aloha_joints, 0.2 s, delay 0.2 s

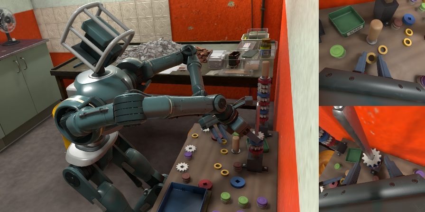R joints 116 17 -122 83 -83 34 34, 621 -3 162, 54 38 -75, 57 -82 -1, 64. L joints 101 49 -122 119 -135 36 61, 496 125 34, 55 -39 -74, -57 -82 1, 27. Torso joints 265. Base. Camera 675 -863 741, -38 80 -46, 92 37 -12
[1.761, 0.863, -2.123, 2.076, -2.356, 0.623, 1.062, 0.24, 2.024, 0.302, -2.127, 1.450, -1.457, 0.597, 0.589, 0.58, 0.265, 0.000, 0.000, 0.000]

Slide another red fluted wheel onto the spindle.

[1.998, 0.798, -2.125, 2.057, -2.029, 0.670, 0.947, 0.21, 2.056, 0.539, -2.147, 1.716, -1.415, 0.555, 0.357, 0.58, 0.265, 0.000, 0.000, 0.000]
